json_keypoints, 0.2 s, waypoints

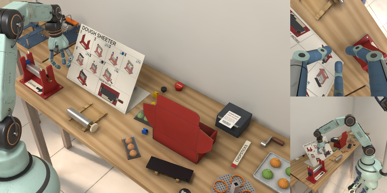R 452 -186 1041, -17 -7 -98, 47 87 -15, 33, tips 0 -25 146, 21 13 146, -21 12 146. Base. Camera -907 -422 2076, 72 -8 -69, -11 -99 0
{"arm": {"points": [472.9, -177.6, 1158.7, 439.6, -209.3, 1044.7, 464.4, -163.1, 1036.9], "thumb": [0.0, -24.7, 146.4], "index": [20.9, 12.6, 146.2], "middle": [-21.1, 12.2, 146.2]}, "base": [0.0, 0.0, 0.000]}

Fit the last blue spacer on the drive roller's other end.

{"arm": {"points": [446.2, -215.7, 1144.9, 411.1, -252.1, 1032.8, 429.6, -202.7, 1023.7], "thumb": [0.0, -24.5, 146.6], "index": [21.3, 12.9, 146.3], "middle": [-21.5, 12.4, 146.3]}, "base": [0.1, 0.0, 0.000]}
